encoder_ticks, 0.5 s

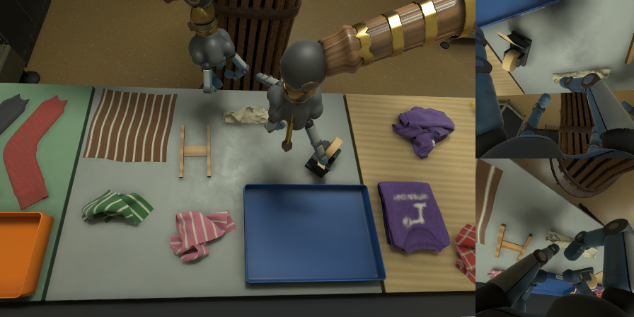R joints 74 59 -132 144 32 -82 2, 359 -135 132, 16 18 -97, 20 96 21, 15, tips 0 0 179, 34 0 132, 0 34 132, -34 0 132. L joints 21 95 -119 106 98 -73 -157, 526 64 200, -21 18 -96, 51 -81 -27, 35, tips 0 27 179, 146 0 158, 0 -27 179, -146 0 158. Torso joints 481. Base. Camera 890 -125 800, -37 7 -93, 1 100 7
2892,2723,547,3689,2416,1110,2076,15,0,0,179,34,0,132,0,34,132,-34,0,132,2287,3127,694,3259,3164,1218,266,35,0,27,179,146,0,158,0,-27,179,-146,0,158,481,0,0,2048

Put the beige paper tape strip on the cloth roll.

2835,2573,497,3678,2226,965,2261,15,0,1,179,35,0,132,0,35,132,-34,0,132,2243,3100,673,2997,3257,1094,149,35,0,28,179,146,0,157,0,-27,179,-145,0,158,478,0,0,2048
